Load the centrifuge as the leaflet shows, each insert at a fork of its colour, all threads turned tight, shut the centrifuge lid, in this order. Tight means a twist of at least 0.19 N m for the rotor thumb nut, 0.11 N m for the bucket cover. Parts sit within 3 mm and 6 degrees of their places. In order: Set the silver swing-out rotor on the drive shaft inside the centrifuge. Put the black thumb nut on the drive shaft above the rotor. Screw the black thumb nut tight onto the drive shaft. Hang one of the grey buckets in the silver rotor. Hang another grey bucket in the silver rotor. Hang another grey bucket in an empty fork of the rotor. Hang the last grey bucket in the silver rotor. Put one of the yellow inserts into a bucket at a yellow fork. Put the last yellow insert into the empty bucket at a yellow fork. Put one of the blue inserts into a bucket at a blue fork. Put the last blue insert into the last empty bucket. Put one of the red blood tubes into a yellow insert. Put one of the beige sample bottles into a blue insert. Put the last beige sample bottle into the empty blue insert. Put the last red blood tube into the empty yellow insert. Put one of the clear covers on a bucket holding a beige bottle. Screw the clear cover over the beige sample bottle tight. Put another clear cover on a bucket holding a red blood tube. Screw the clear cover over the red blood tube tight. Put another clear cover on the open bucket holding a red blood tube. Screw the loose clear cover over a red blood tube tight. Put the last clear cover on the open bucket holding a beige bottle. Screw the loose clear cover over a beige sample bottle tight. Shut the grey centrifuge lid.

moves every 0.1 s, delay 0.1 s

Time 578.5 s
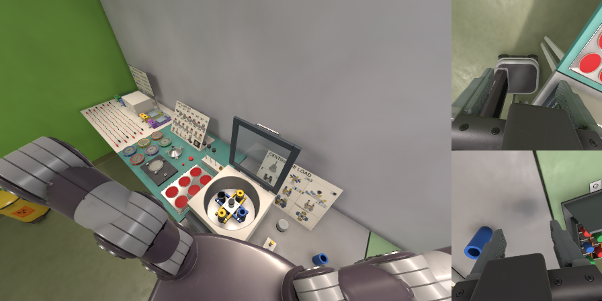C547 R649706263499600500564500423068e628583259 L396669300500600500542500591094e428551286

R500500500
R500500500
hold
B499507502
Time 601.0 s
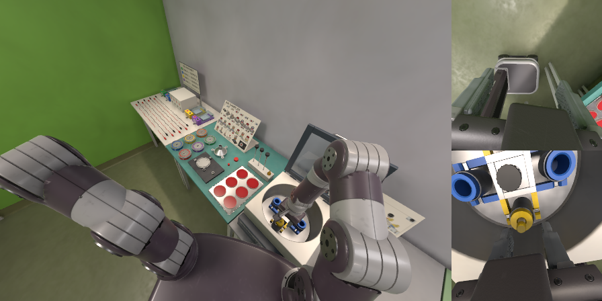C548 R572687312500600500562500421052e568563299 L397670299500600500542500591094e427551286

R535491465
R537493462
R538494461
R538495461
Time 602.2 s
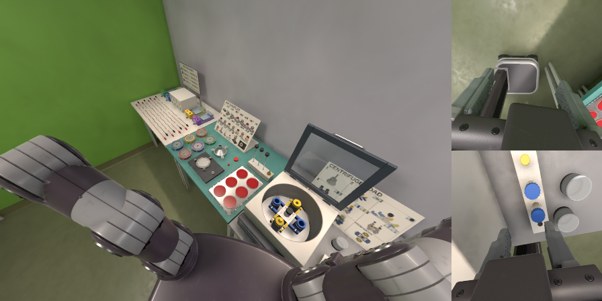C547 R608697264499600501562501421052e611571265 L396670300500600500542500591094e427551287

R502532488
R500522495
R499511498
hold
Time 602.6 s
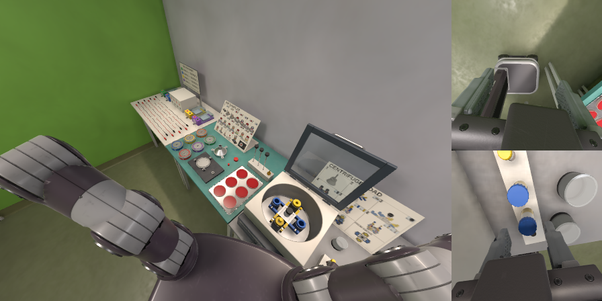C547 R608712259500600500562501421052e619586261 L396670300500600500542500591094e426551287

hold
hold
R501504500
R501508500
R501511500
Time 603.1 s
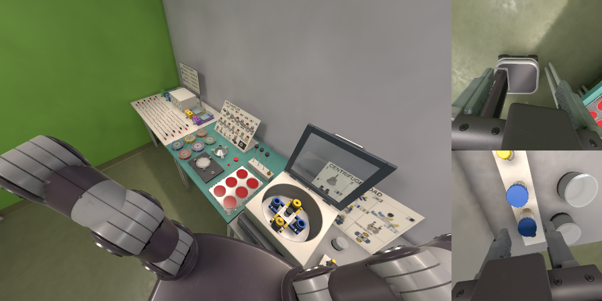C547 R609713258500600500562500421052e620587261 L396670300500600500542500591094e427551287

R501512500499500500500
R500511500
R500507500
R500503500
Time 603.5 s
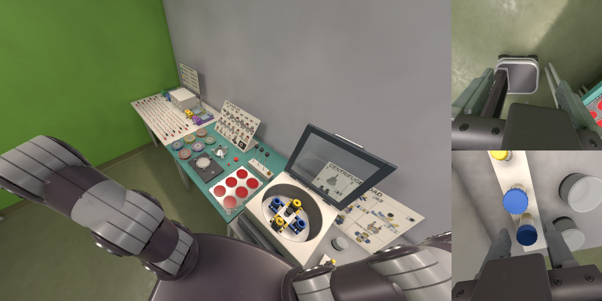C547 R609718258500600499562500421052e621593262 L396670300500600500542500591094e427551287

hold
hold
R500500500500500500473
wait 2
R500499500
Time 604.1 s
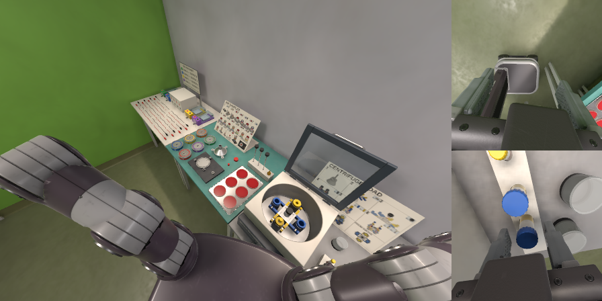C547 R609719258500600499562500421052e621594262 L396670300500600500542500591094e427551287

hold
hold
hold
hold
R500492500
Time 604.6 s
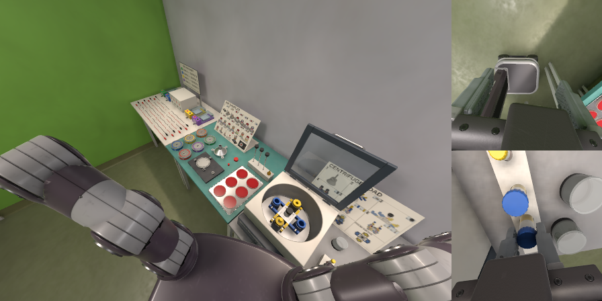C547 R609719258500600499562499421029e621594262 L396670300500600500542500591094e427551287

R500483500
R499475500
R499469501501500500500
R498462504
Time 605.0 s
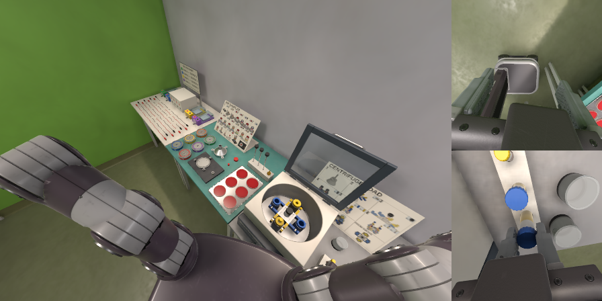C547 R609712259500600499562499421029e619587261 L396670300500600500542500591094e427551287

R496456508
R493453514
R492452519
R493453523500499501500
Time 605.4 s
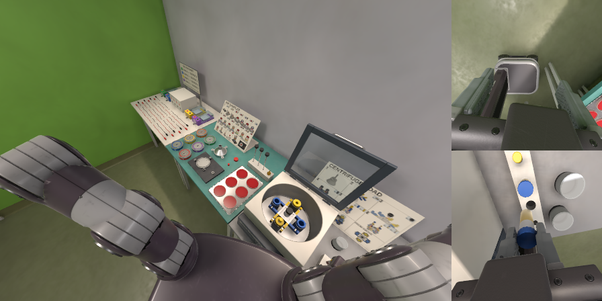C547 R608697261501600500562500421029e608567263 L396670300500600500542500591094e427551287

R493455525
R492458529e454468503
R490463534e456476504
R487471540500499501500e466484508
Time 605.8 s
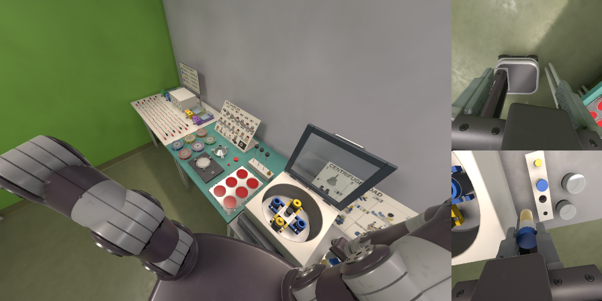C547 R604674273501600500562499422029e589549265 L396670300500600500542500591094e427551287

R483480545e476492514
R480491548e483499519
R479498549501499500500
R478503548
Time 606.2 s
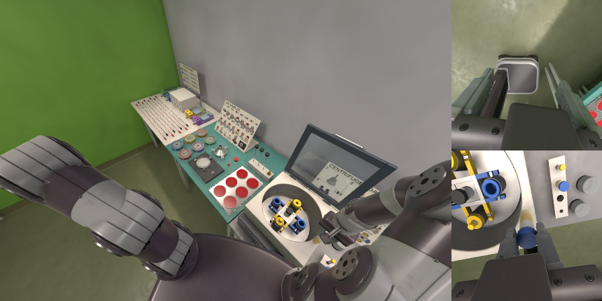C547 R597665292501600499563499422029e577545271 L397670300500600500542500591094e427551287

R477506548
R477508548
R477509548
R477509548501499501500
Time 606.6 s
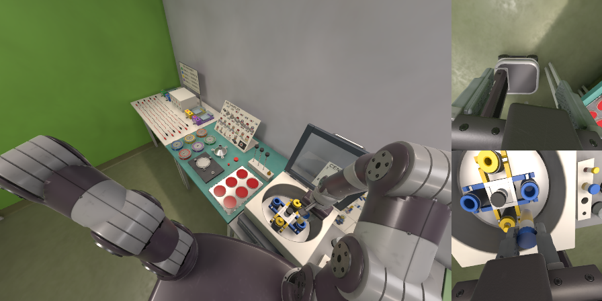C547 R586667313501600499564498423029e572549283 L397670300500600500542500591094e427551286

R477509546
R478509544
R481511539
R487512527
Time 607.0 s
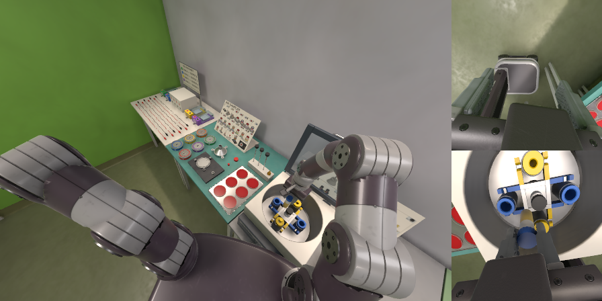C548 R576671332501600499564499423029e567556295 L397670299500600500542500591094e427551286

R492511515
R497507506
hold
hold
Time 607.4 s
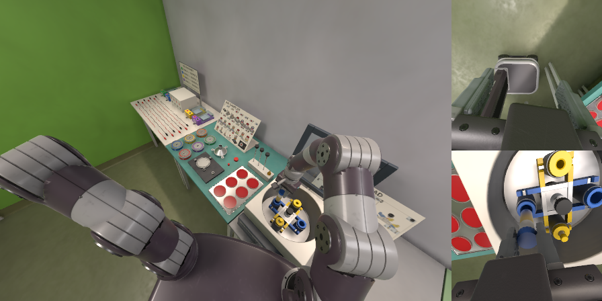C548 R572675341500600500564499424029e565562301 L397670299500600500542500591094e427551286

hold
hold
hold
R501505499
R501510498
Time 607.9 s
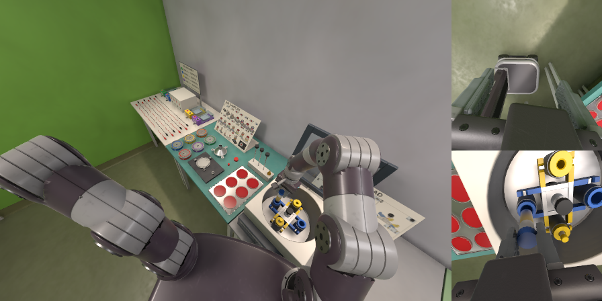C548 R572676341500600500564500424029e566562302 L397670299500600500542500591094e427551286

R501513499
R501515499
R501519499
R501523499
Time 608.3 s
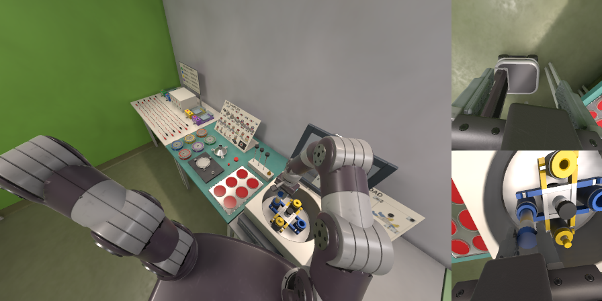C548 R572681341500600500564500424029e566565305 L397670299500600500542500591094e427551286

R501524499
R501522499
R500518499
R500512499
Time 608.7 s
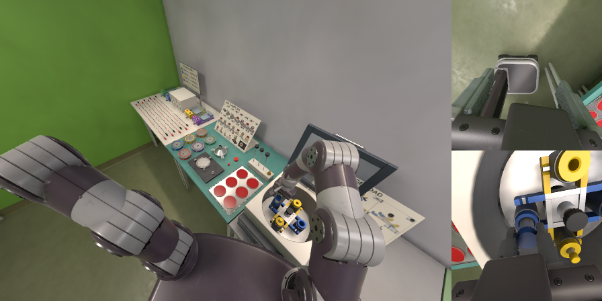C548 R572692341500600500564500424029e567573309 L397670299500600500542500591094e427551286

R501505498
hold
hold
R500499499
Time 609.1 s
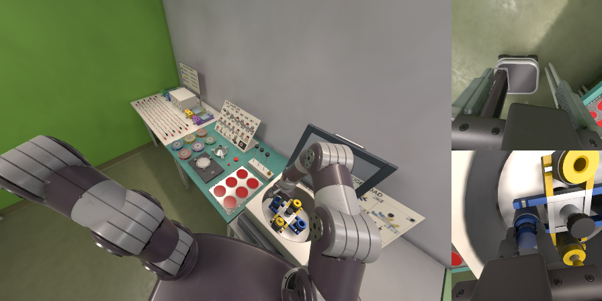C548 R572695341500600500564500424029e567576311 L397670299500600500542500591094e427551286

hold
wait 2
R501499499500500500515
hold
hold
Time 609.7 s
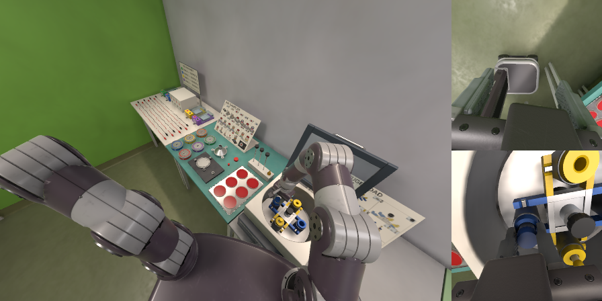C548 R572695341500600500564500424043e567576311 L397670299500600500542500591094e427551286

hold
hold
hold
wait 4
R501492498
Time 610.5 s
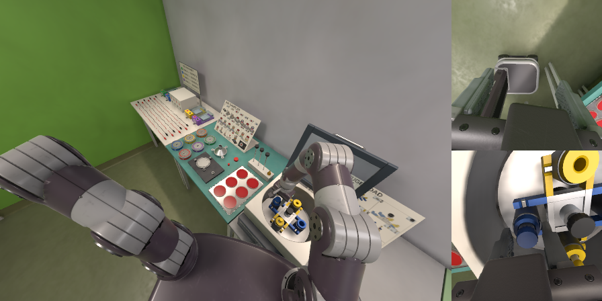C548 R572695341500600500564500424044e567576311 L397670299500600500542500591094e427551286

R501485498
R502482495
R505482491
R513485480
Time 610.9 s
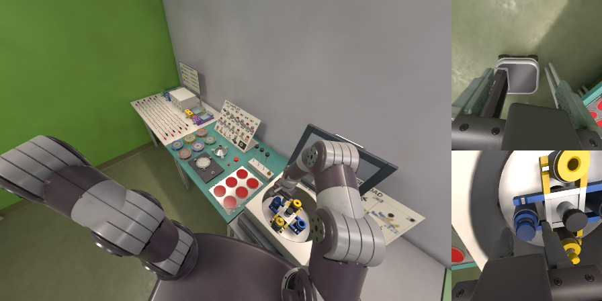C548 R573690340500600500564500424044e567571308 L397670299500600500542500591094e427551286

R521490469500500500508
R526493462
R528494457
R529495455500501500500
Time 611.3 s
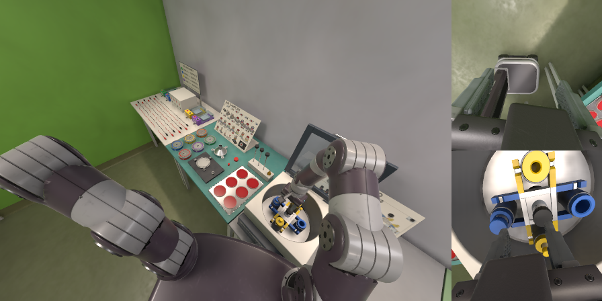C548 R581685328500600500565500424052e573565301 L397670299500600500542500591094e427551286

R529496455
R529497455
R528497455
R528497455499501500500
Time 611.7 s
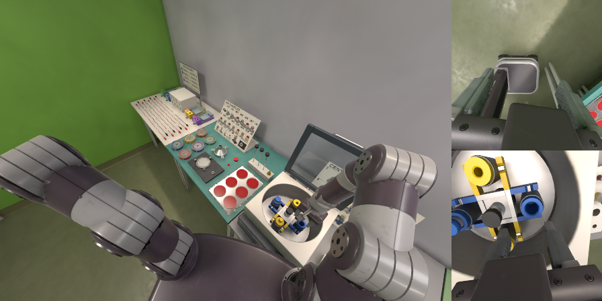C547 R593683310500600501564501423052e583560291 L396670299500600500542500591094e427551286

R529498456
R529500455
R528504456
R525515458
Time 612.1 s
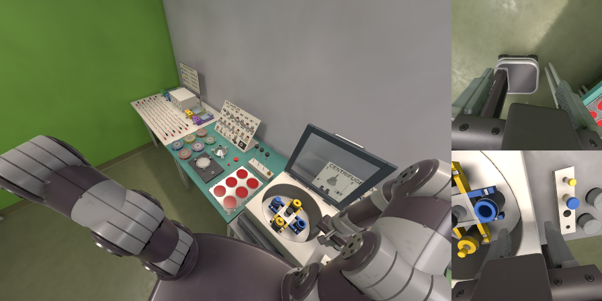C547 R606683290500600501563501423052e593558278 L396670300500600500542500591094e427551287

R522525462
R519534468500501500500
R515540473500501500500e537537488
R511542480e533540491
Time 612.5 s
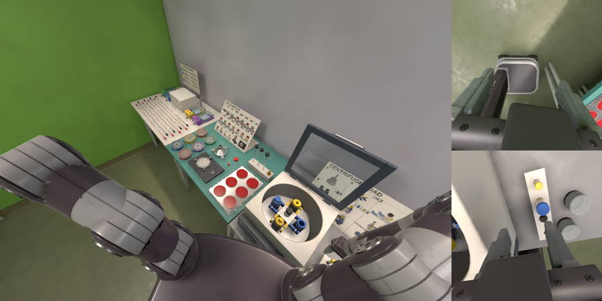C547 R615693274500600500563500422052e607567270 L396670300500600500542500591094e427551287

R508539485e526539494
R504531491e518531498
R501521496e509521500 Le500500500
R501510499
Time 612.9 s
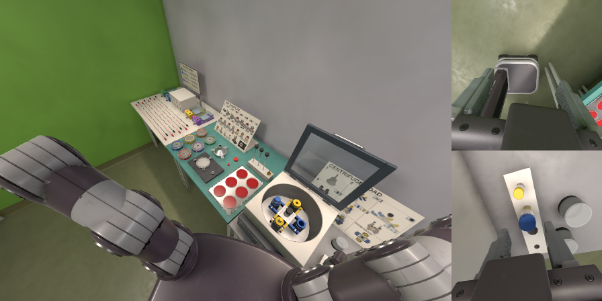C547 R618710267499600500563501422052e619583267 L396670300500600500542500591094e426551287

hold
R499500500
hold
hold
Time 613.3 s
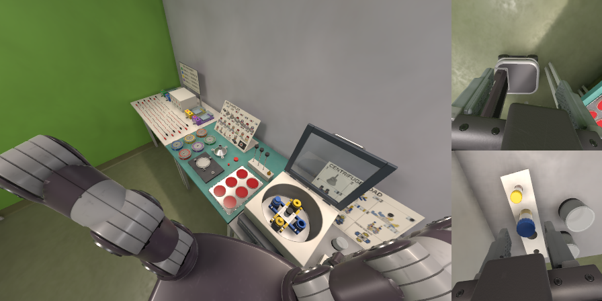C547 R619712267500600500563500422052e620586267 L396670300500600500542500591094e427551287

hold
hold
R500500501
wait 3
R499506499
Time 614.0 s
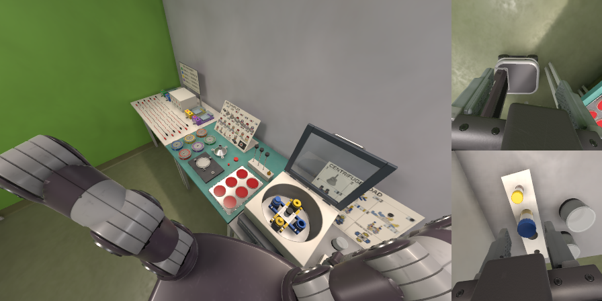C547 R619712267500600500563500422052e620586267 L396670300500600500542500591094e426551287

R499513499
R499515500
R500513500
R500507500
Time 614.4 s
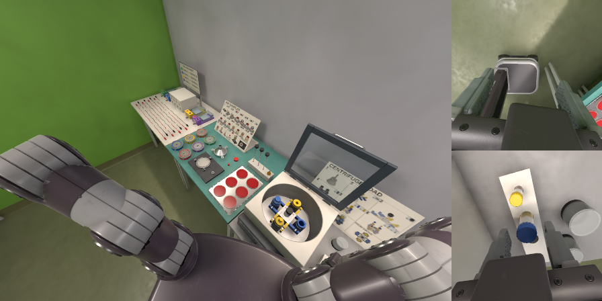C547 R618717267500600500563500422052e621590268 L396670300500600500542500591094e426551287

hold
hold
R500499500500500499473
hold
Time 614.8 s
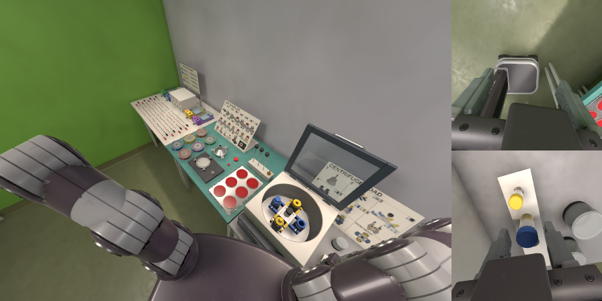C547 R618719267500600500563500422052e622592268 L396670300500600500542500591094e426551287

hold
hold
hold
hold
R500492500
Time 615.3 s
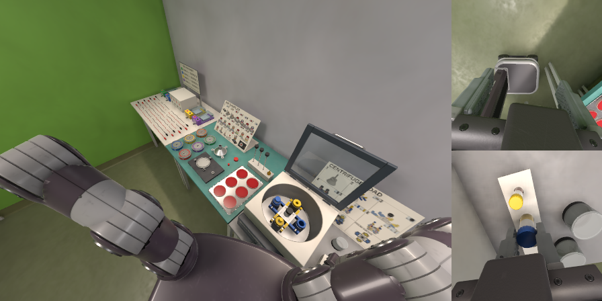C547 R618719267501600500563500422029e622592268 L396670300500600500542500591094e426551287

R500484500
R500477499
R500470500
R499463504500500501500
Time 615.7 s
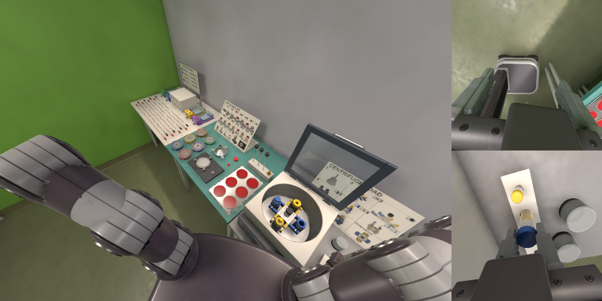C547 R618711267501600500563500422029e620586267 L396670300500600500542500591094e426551287

R497458508
R495455513
R493453518e462458503 Le499500500
R492454521e460461502
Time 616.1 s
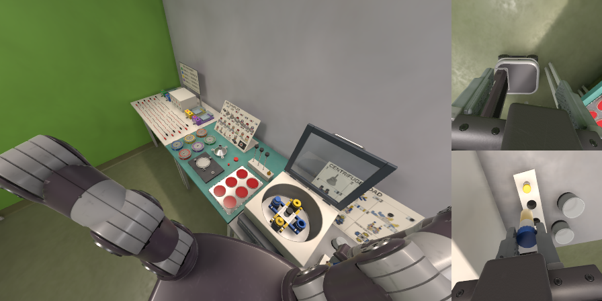C547 R617692272500600500562500422029e610569268 L396670300500600500542500591094e426551287

R491455523e461465502
R490457526 Le501501499
R488461530
R484471536
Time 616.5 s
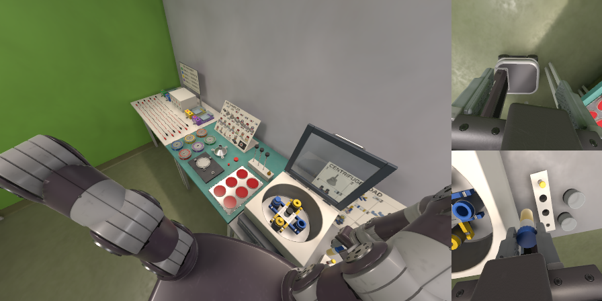C547 R613673282501600500562499422029e593553268 L397670300500600500542500591094e427551287

R480481541
R477494544
R477505544
R478514539
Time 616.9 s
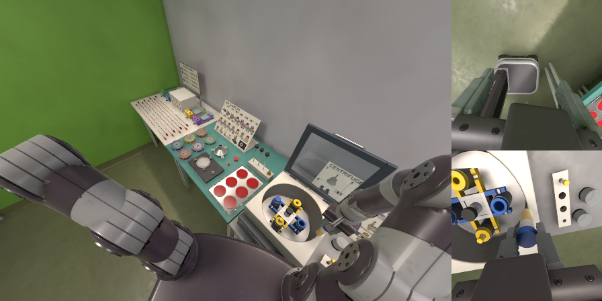C547 R603667300501600499562499422029e582548274 L397670300500600500542500591094e427551287

R481519532
R488519521
R494515511501500500500
R498508504
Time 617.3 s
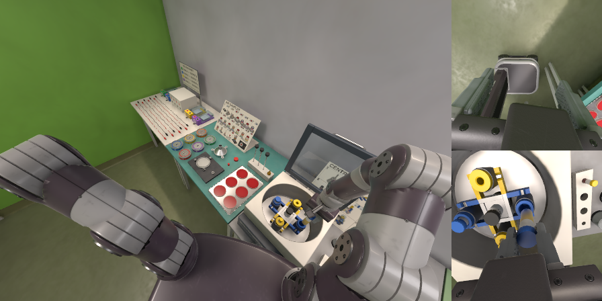C548 R596674311500600500563500422029e581554285 L397670299500600500542500591094e427551286

R500503500500500500500
hold
hold
R500504499501500500500
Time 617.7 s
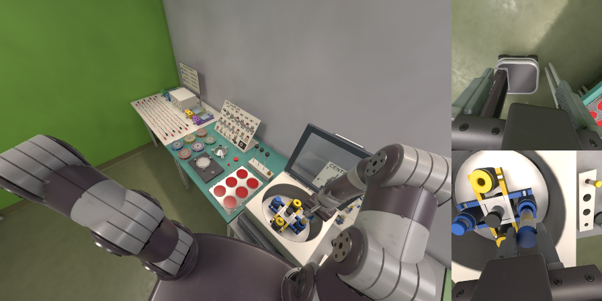C547 R596676312500600500563500422029e581556287 L396670300500600500542500591094e427551287

R500510498
R500513498501500499500
R500515499
R500519499
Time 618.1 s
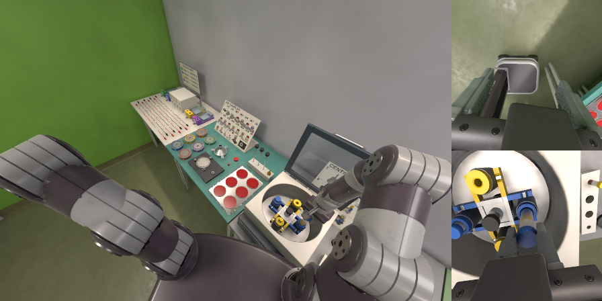C547 R596680312501600501563500422029e582558289 L396670299500600500542500591094e427551287

R501522500
R501524499
R500523499
R500518499
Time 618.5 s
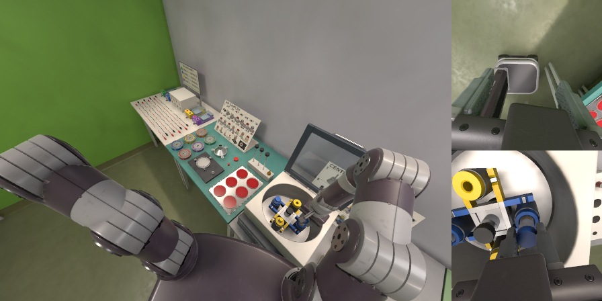C547 R596689312501600501563500422029e585566294 L396670299500600500542500591094e427551286

R500511499
R500505499
hold
hold
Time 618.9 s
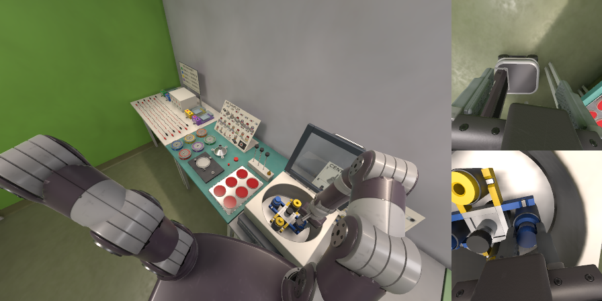C548 R596695312501600501563500422029e587570297 L396670299500600500542500591094e427551286

hold
hold
hold
R501499499
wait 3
R500499499500500500515
hold
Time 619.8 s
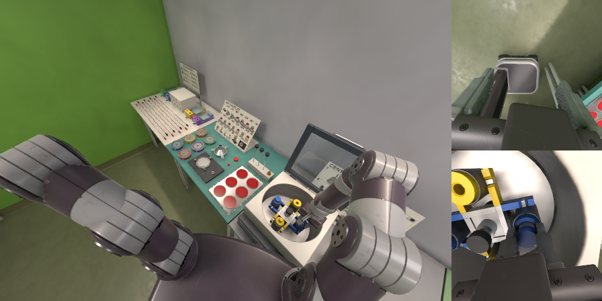C547 R596695312501600501563500422029e587570297 L396670299500600500542500591094e427551286

hold
R501500500
hold
hold
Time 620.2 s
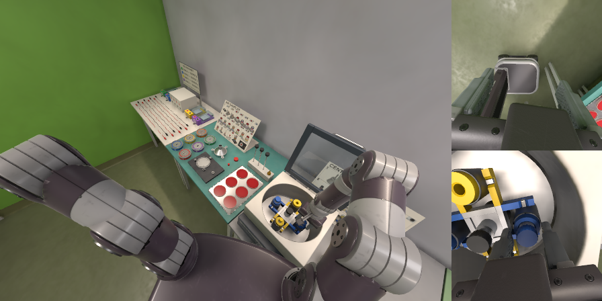C547 R596695312501600501563500422044e587570297 L396670299500600500542500591094e427551286

hold
R500491499
R500482498499500501500
R504478494
R509478488499500501496
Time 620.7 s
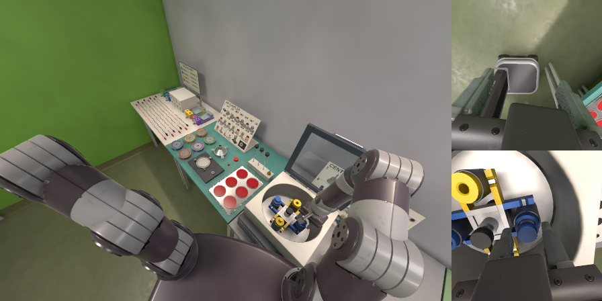C548 R596691312501600501563500422044e586567295 L396670299500600500542500591094e427551286

R519481478
R529486468500501500500
R535493461
R536500458
